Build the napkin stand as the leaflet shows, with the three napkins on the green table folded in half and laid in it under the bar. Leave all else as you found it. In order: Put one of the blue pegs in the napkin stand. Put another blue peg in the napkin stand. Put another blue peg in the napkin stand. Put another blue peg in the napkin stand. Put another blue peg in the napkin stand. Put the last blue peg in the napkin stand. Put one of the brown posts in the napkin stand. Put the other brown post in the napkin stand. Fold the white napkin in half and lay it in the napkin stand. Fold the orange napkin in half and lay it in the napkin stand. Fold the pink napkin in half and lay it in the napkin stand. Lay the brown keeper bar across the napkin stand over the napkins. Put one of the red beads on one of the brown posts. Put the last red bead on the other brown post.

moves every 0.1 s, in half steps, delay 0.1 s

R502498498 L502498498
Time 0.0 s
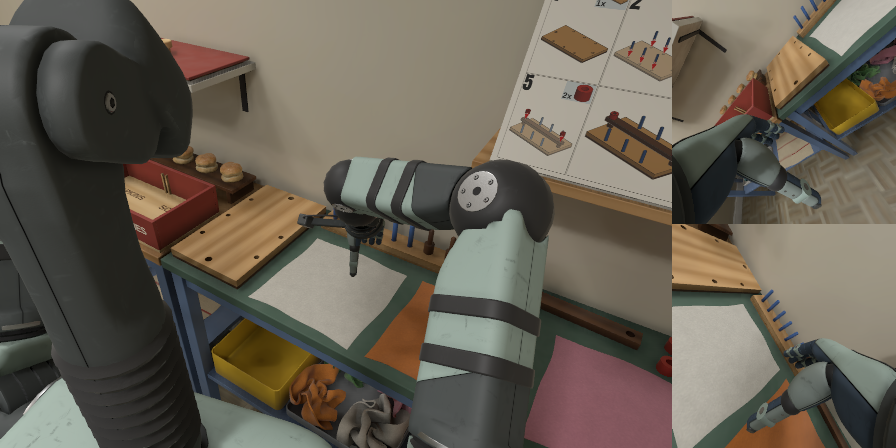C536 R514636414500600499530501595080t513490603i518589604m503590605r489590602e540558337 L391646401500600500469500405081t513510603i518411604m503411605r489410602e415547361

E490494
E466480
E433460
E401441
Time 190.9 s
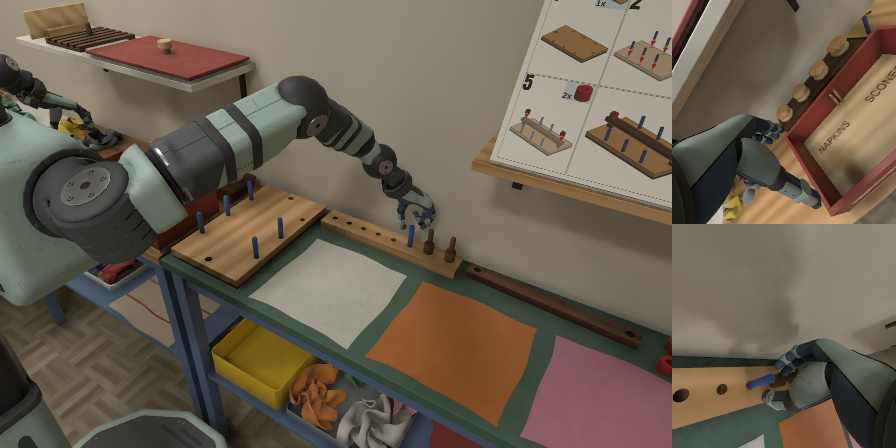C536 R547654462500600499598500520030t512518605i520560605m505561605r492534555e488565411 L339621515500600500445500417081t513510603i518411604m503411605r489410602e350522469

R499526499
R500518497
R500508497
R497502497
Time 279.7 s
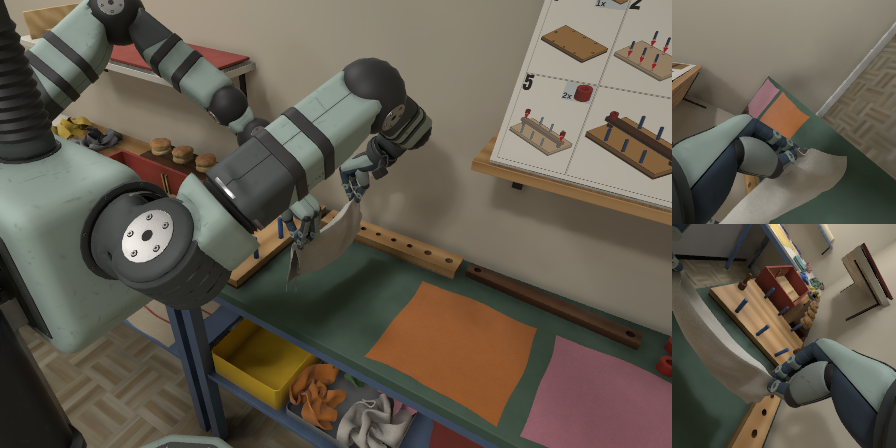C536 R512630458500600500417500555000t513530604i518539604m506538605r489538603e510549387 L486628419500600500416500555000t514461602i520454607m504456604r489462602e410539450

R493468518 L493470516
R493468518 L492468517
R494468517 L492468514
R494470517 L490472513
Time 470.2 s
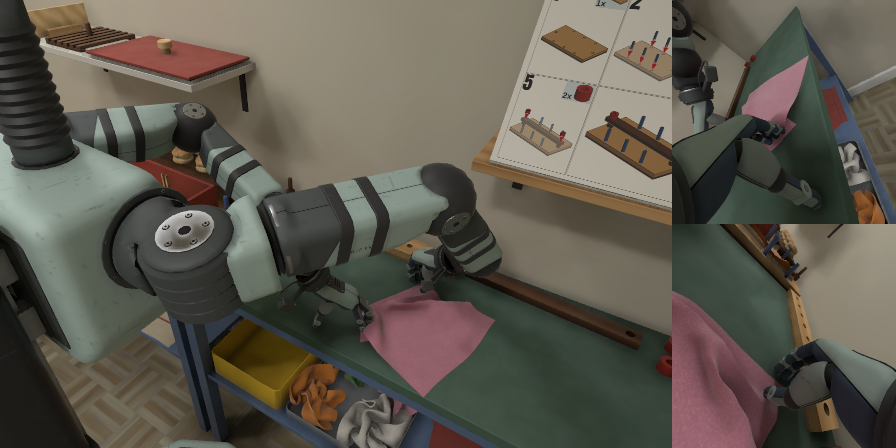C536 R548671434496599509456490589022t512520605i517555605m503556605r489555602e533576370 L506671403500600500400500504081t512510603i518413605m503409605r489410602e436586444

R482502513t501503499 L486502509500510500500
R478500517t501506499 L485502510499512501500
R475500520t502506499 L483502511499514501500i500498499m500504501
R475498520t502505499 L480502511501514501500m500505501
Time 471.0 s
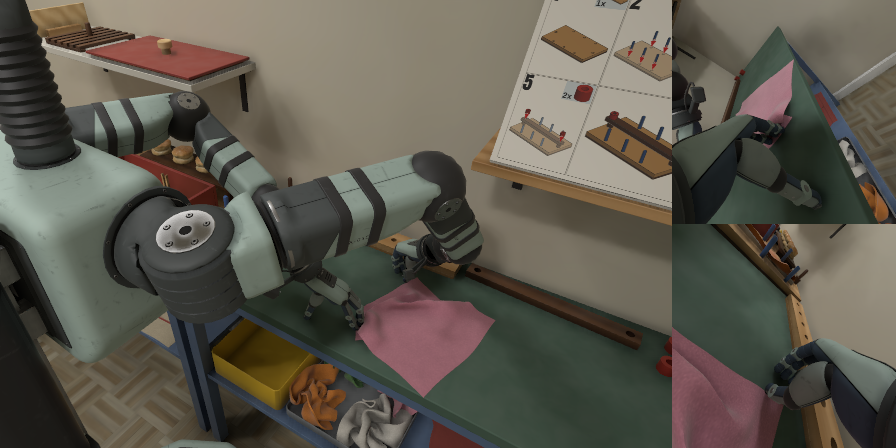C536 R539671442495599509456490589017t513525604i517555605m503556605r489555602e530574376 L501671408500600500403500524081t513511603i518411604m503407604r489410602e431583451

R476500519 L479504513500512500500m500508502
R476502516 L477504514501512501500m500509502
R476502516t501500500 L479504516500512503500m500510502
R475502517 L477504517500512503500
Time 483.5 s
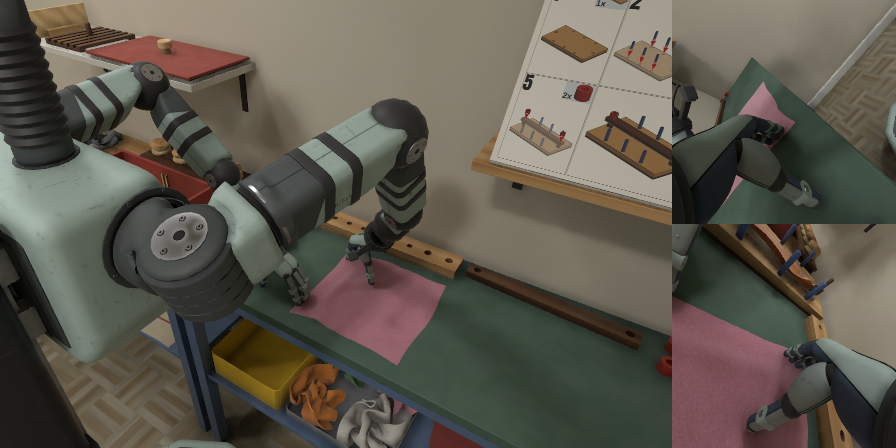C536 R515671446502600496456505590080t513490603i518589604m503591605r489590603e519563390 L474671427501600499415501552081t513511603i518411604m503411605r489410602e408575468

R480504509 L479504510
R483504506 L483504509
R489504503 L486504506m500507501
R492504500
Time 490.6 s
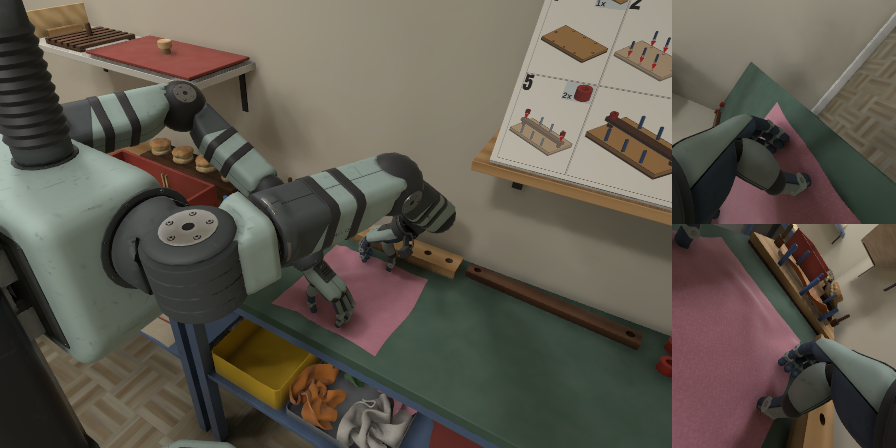C536 R526671451500600501417499555048t513508604i518569606m503569605r490570602e521583390 L499671410500600500416500555048t513492604i518431605m503431605r489430602e431579451

Ri500501499m500501500 Lm500498501
Li500500501
Rt500502501
R497506497t500505500i500496500m500497500r500497500 Lt500497500i500504500m500503500r500504500
Rt500506500i500495500m500495500r500495500 L497506500t500496500m500505500r500505500
Rt500505500i500495501r500495500 Li500504500r500505500
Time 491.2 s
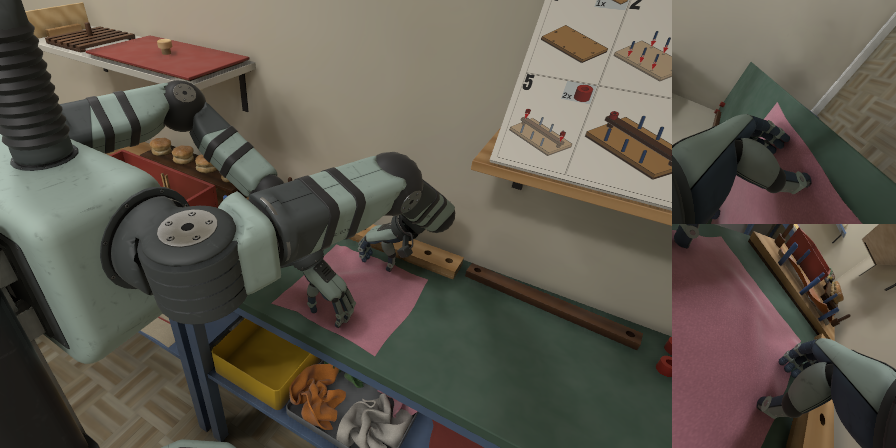C536 R526671451500600500417500555047t513508605i518568605m503569605r490568602e521583390 L499671410500600500416500555048t513492605i518431606m503432605r489432602e431579451

Rt500501500i500496501r500495500 Li500505500m500505500r500505500
Ri500495500m500495500r500495500 Lt500501500i500505500m500505500r500505500
R497506497i500495500m500496500r500495500 Li500505500m500505500r500505500
Ri500495500m500496501r500495500 Li500506500m500505500r500505500
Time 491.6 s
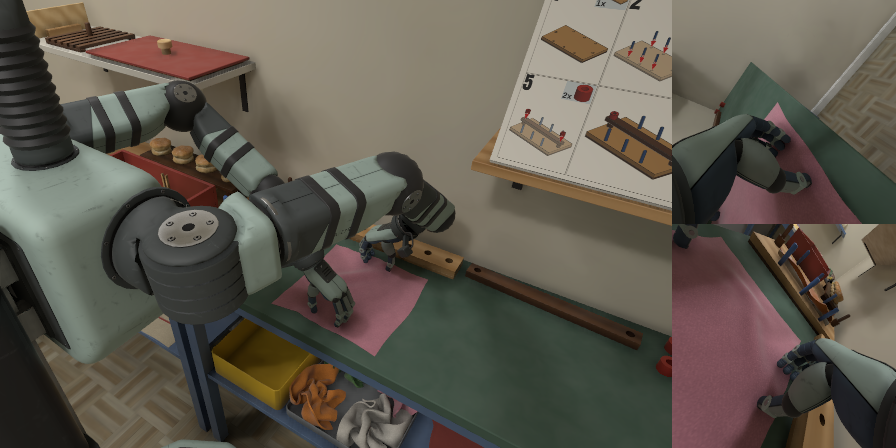C536 R526671451500600500417500555043t513508605i518565605m503564605r490562602e521583390 L499671410500600500416500555045t513493605i518434606m503436605r489438602e431579451

Ri500495500m500496501r500495500 L493506501m500505500r500505500
Ri500494500m500495500r500495500 Li500506500m500505500r500505500
Ri500494500m500494500r500495500 Li500502500m500505500r500505500
R501506496499500499500i500493500r500495500 Li500502499m500505500r500504500
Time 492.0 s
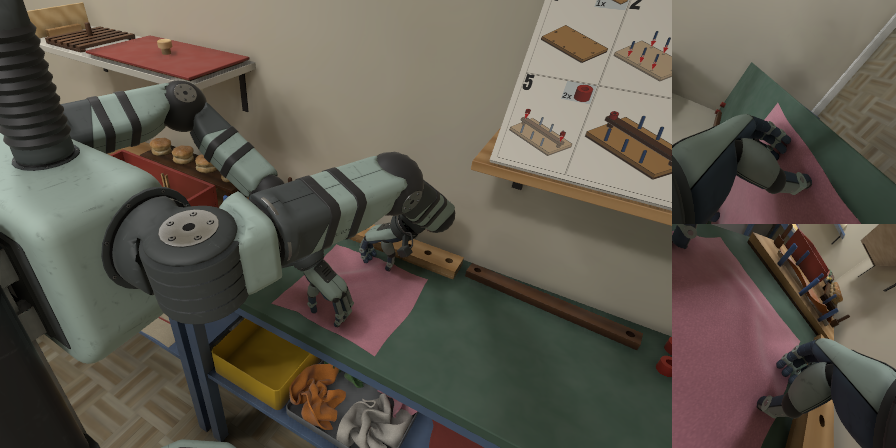C536 R526671451500600501417499555040t513509605i518563606m503560605r490556602e521583390 L499671410501600499416501555042t512493605i518434606m503442605r489444602e431579451

Ri500498499m500495500r500495500 Lm500505500r500505500
Rm500494500r500495500 Lm500505500r500505500
Rr500495500 Lt500499500m500501500r500502500
R500506494t500503500m500499500r500502500 L494508503t501489499i500505500m500503499r500497500
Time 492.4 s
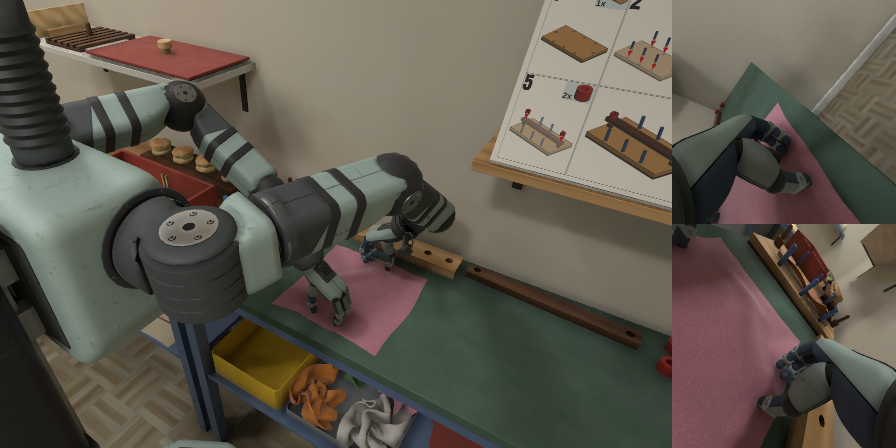C536 R526671451499600501416499555036t513509604i518562605m503555606r490550602e521583390 L499671410501600500416501555040t512493605i517436605m503445606r489450602e431579451

Rt500513499i499494499m500496498r500503500 Lt501479497i500510498m500506497
Rt501523496i499489498m500493497 Lt502471494i500515497m500510497r500498500
Rt502527493i499485497m500490497r500499500 Lt502471494i500514497m500509498r500502500
R497506497t502525493i500488497m500492498r500497500 L501504496t502475494i500510498m500508499r500505500
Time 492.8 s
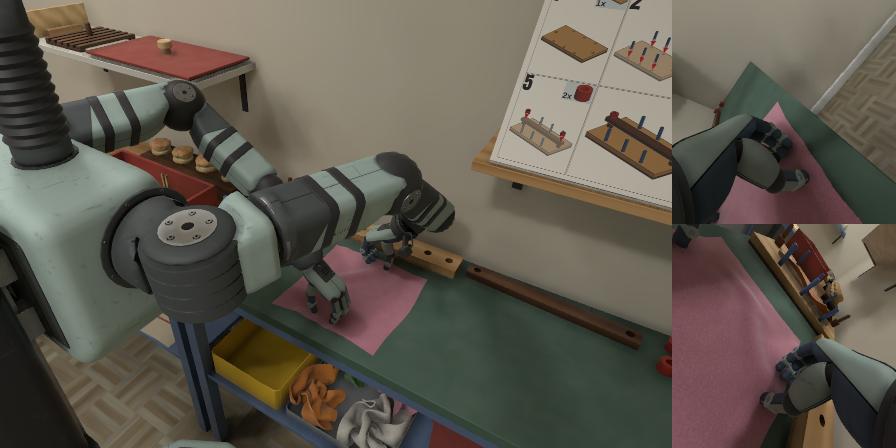C536 R527672451500600500417500555017t513521603i517553604m503550604r490552602e521583390 L499671411500600500416499555015t513477603i518448603m503452603r489447602e431579451

Rt502516494i500490497m500493498r500495500 Lt501485495i500507498m501508499r500507500
Rt501508498i500491498m501494499r500494500 L496502499t501490497i499507499m501508499r500507500
R499504496t500507498i500491498m501493499r500495500 L494504500t501490496i499508498m501508498r500506500
Rt500508497i500490497r500496500 L494506500t501489496i499509498m500509498r500505500
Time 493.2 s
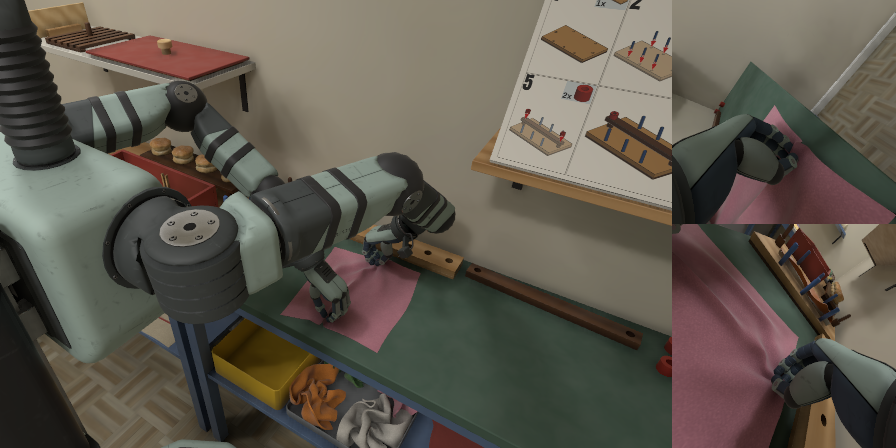C536 R526672451500600500417500555000t515536600i517548603m504544603r490546602e521583390 L500671410500600500416500555000t514466601i517454603m504456604r489454602e431579451

R499506496t500510496i500489496m500492498r500496500 L493508501t501487495i500510497m500510498r500504500
Rt500511496i499488496r500496500 L493508501t501486494m500510497r500504500
R500508494m500492497 Lt501485494i500511496m500510497r500504500
Rt500513495i499487495m501493497r500497500 Lt501484493m500511496
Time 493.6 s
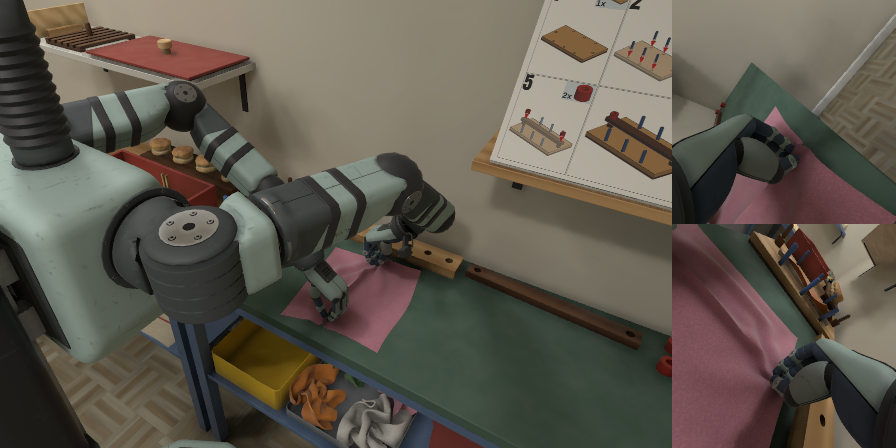C536 R526672451500600501416500555000t515536601i517547604m503540604r490541602e521583390 L500670410501600500416501555000t514467602i517455604m504458605r489460602e431579451

R500508497m501493497r500497500 L492508503t501483493i499511496
Rt501514494i500486495 Li499512495
R499506496
Rm500492496 Lt501482492
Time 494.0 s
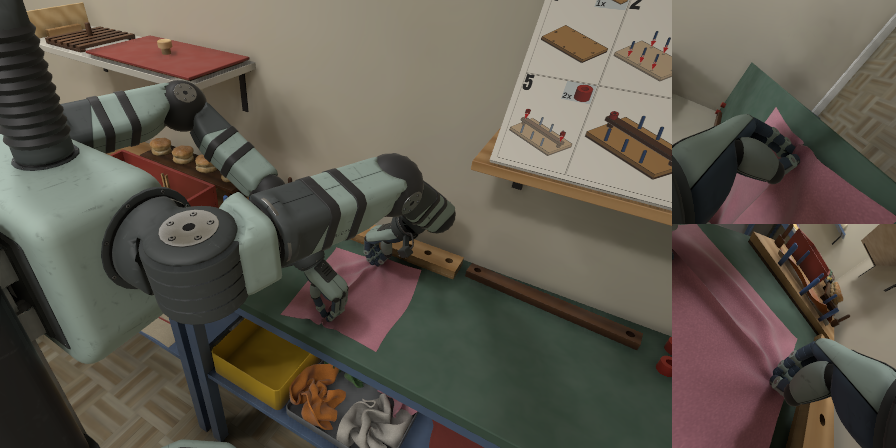C536 R526672451500600501417500555000t515536601i517547605m505540605r490538603e521583390 L500670410501600500416501555000t514468602i518455604m506460605r489462602e431579451

Rt500515493i499485494 L492508500
Rt500516493m500492496
Ri500485494m501493497
L493508501
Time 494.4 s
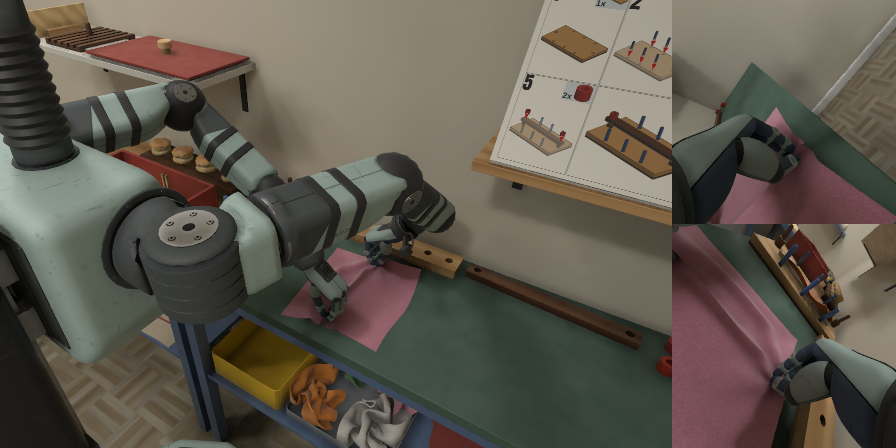C536 R526671451500600500416500555000t514535602i515546605m504538604r490538602e521583390 L500670410501600500416501555000t515468602i518456604m506460605r489462602e431579451

R500506497
R497506494t499517492
Rt499517492 L492506500
hold
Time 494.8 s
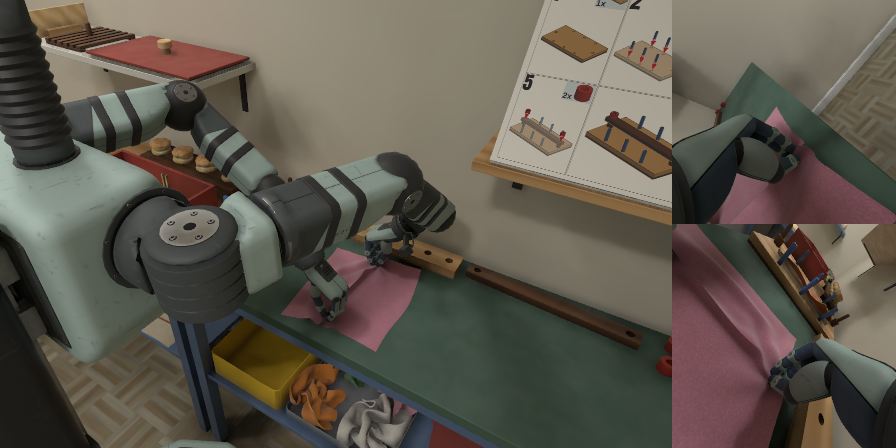C536 R527671452500600501417500555000t517535602i520546605m505536605r490538602e521583390 L500670410501600500416501555000t515468602i518456604m506460605r489462602e431578451

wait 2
R496502493 L492504500
R496500493 L492500500
R496494496 L493496501
R494488497 L496490501t501481492m498509495
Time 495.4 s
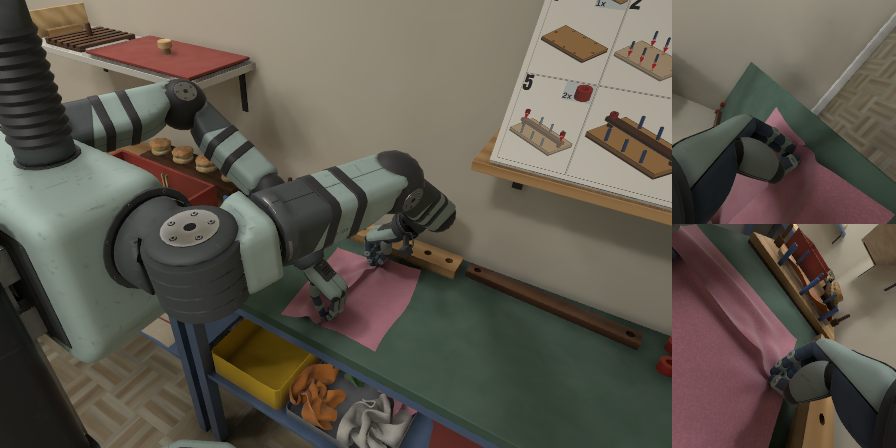C536 R526671451500600500417500555000t517535602i521546605m505536604r490538602e521582390 L499670410500600500416500555000t515468602i518456604m506460606r489462602e430578451

R494480500 L496482501
R493476499 L496478501i499512495
R493478499 L497478500i499513495
R494480500 L497480500t501480491
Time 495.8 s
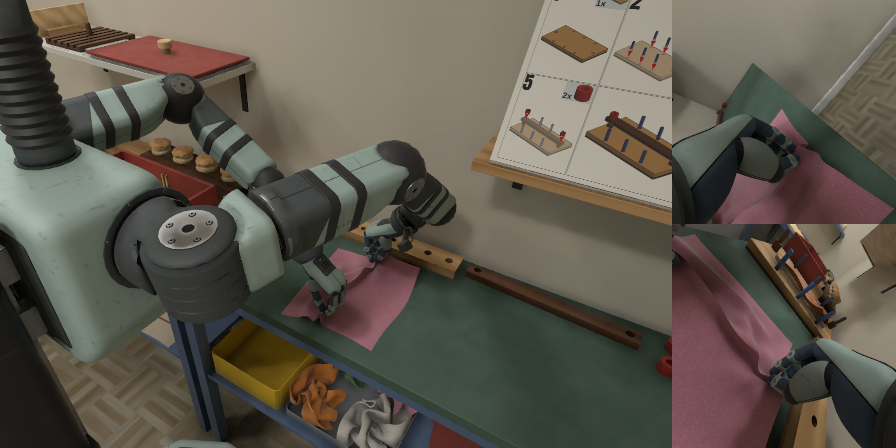C536 R526667451500600500417500555000t517535602i521546605m505535604r490538602e521577390 L499666411500600500416500555000t515468603i521456605m504461606r489462602e430575452

R494482500 L499482501
R494486500 L499486501
R494490500 L497490500
R496492499 L497492500
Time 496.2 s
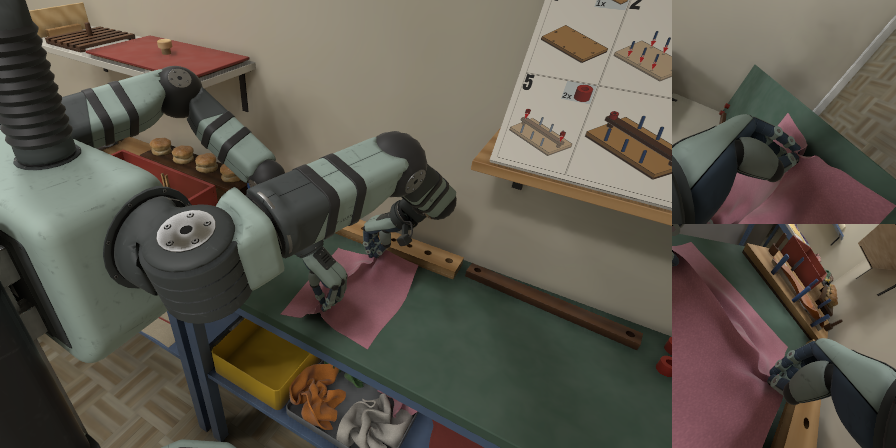C536 R525664451500600500417500555000t517535602i521546605m505535604r490538602e521575390 L499663411500600500416500555000t514466602i523458604m504461606r489462602e429572452

R497494497
hold
hold
hold
R494494500 L496496499
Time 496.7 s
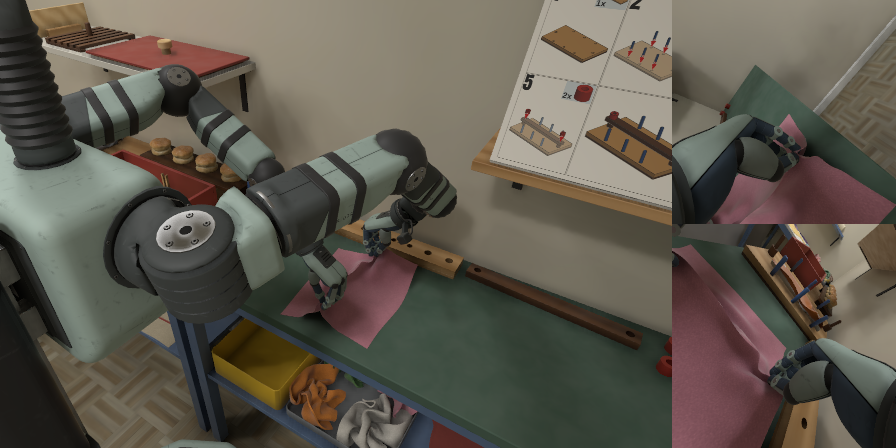C536 R525664451500600500417500555000t517535602i521546605m505535604r490538602e521574390 L499662411500600500416500555000t514466602i523458604m504461606r489462602e429572452

R492490500 L493490499
R490486499 L492486500
R490482499 L490482501
R487478499 L487478502
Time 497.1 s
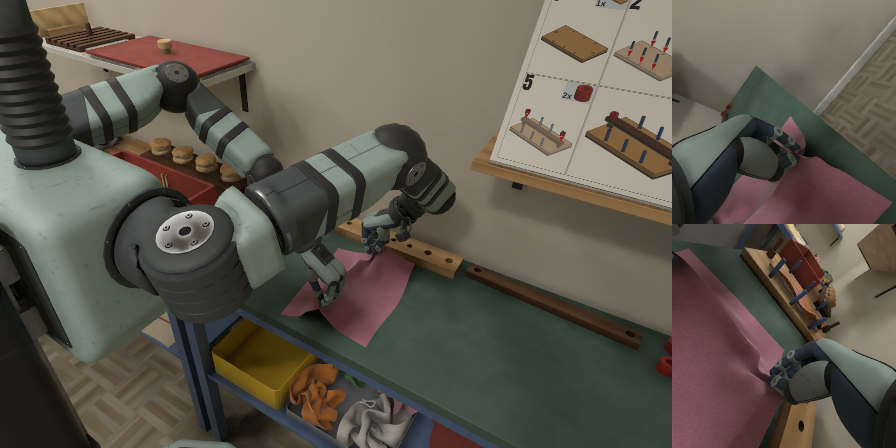C536 R524661451500600500417500555000t517535602i521546605m505535604r490538602e521571390 L498660411500600500416500555000t514466602i523458604m504461606r489462602e428570453

R484476499 L487476502
R483474503 L484474502
R483474503 L483474503
R480476503 L482476504
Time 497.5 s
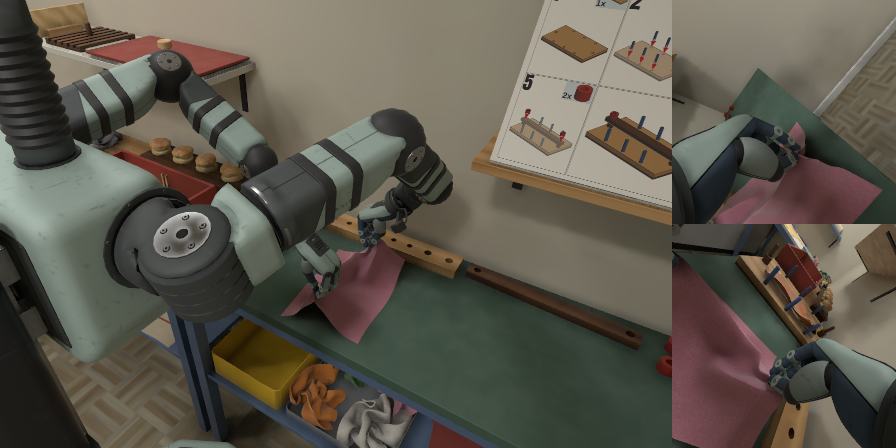C536 R521656452500600500417500555000t517535602i521546605m505535604r490538602e519565390 L495655412500600500416500555000t514466602i523458604m504461606r489462602e425565454

R482476504 L483478506
R482476504 L483476506
R482476504 L482476504
R480476506 L480478506
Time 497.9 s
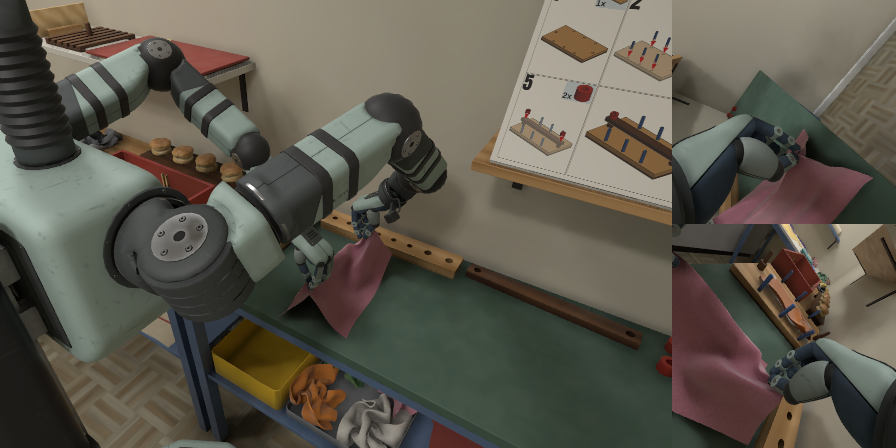C536 R518651453500600500417500555000t517535602i521546605m505535604r490538602e517561391 L492650413500600500416500555000t514466602i523458604m504461606r489462602e421560456

R479478507 L480478506
R480478509 L482478507e479490513
R482478507 L480480509
R480478509 L480480509
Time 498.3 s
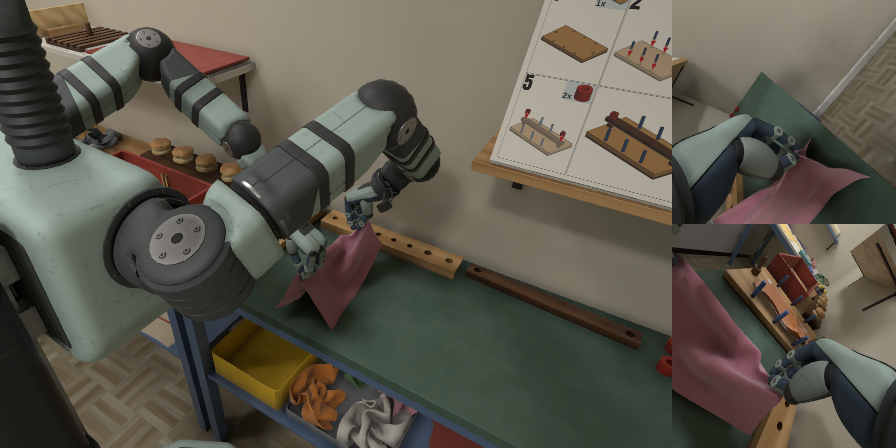C536 R514646455500600500417500555000t517535602i521546605m505535604r490538602e515557391 L488645415500600500416500555000t514466602i523458604m504461606r489462602e417557458

R479478510 L480478509
R479480507 L482480510
R480480509 L480482509
R482482510 L482482510
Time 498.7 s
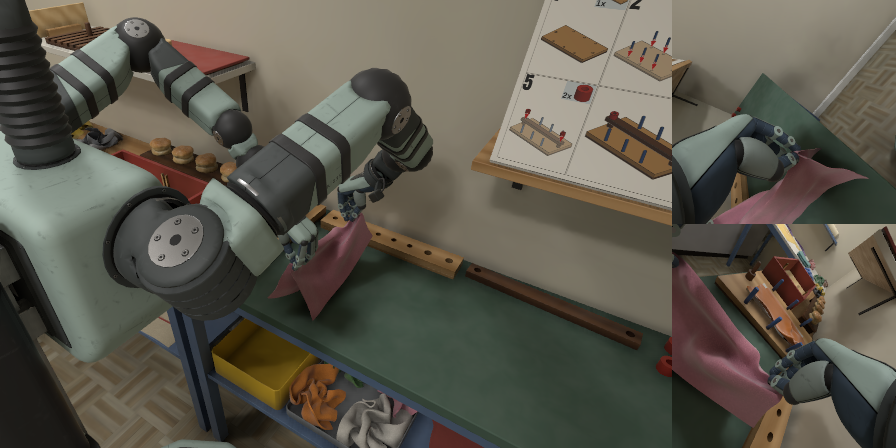C536 R510642457500600500417500555000t517535602i521546605m505535604r490538602e513553392 L484641417500600500416500555000t514466602i523458604m504461606r489462602e412554460

R483484509 L482484510
R484486507 L486486509
R486486506 L487488504
R490490504 L490490504
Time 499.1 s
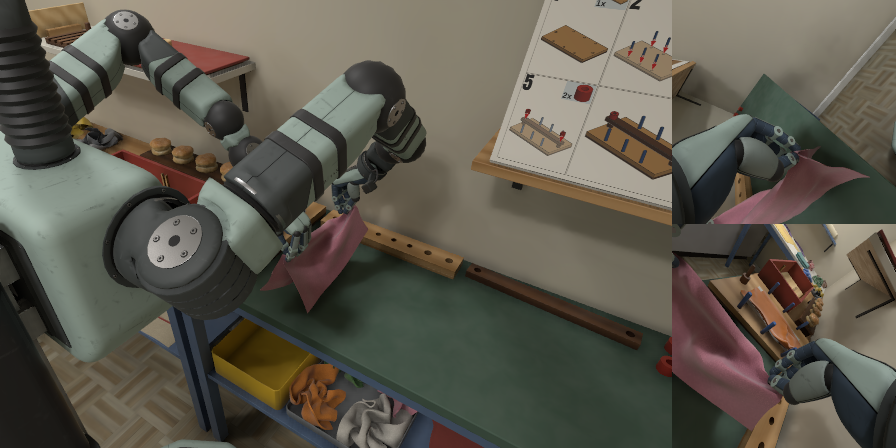C536 R507639459500600500417500555000t517535602i521546605m505535604r490538602e511552392 L481638419500600500416500555000t514466602i523458604m504461606r489462602e409551461

R493492501 L492492503
R494496500
hold
hold
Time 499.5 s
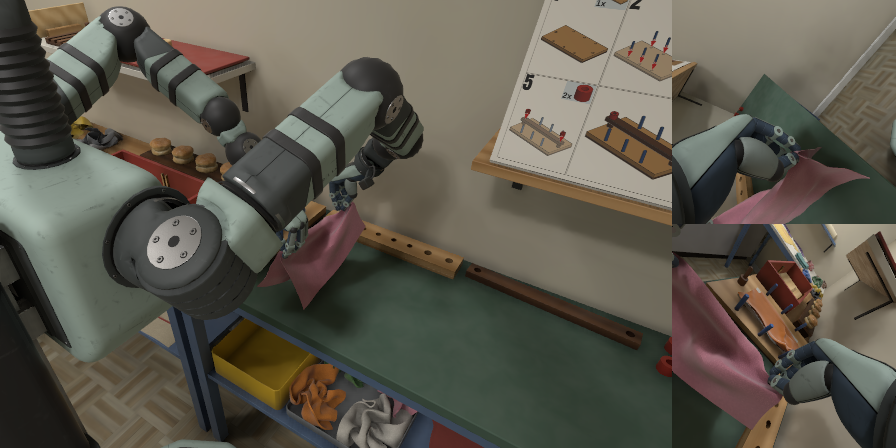C536 R506638460500600500417500555000t517535602i521546605m505535604r490538602e511551393 L480637420500600500416500555000t514465602i523458604m504461606r489462602e407550461

hold
hold
hold
hold
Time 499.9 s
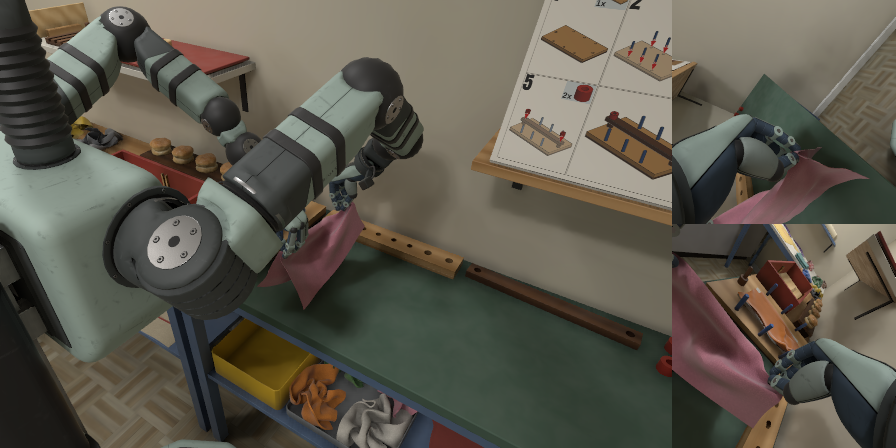C536 R506638460500600500417500555000t517535602i521546605m505535604r490538602e511551393 L480637420500600500416500555000t514465602i523458604m504461606r489462602e407550461

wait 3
R499494499 L497496500
R497492500 L497492500
R494488503 L496488501
R494484503 L493484501
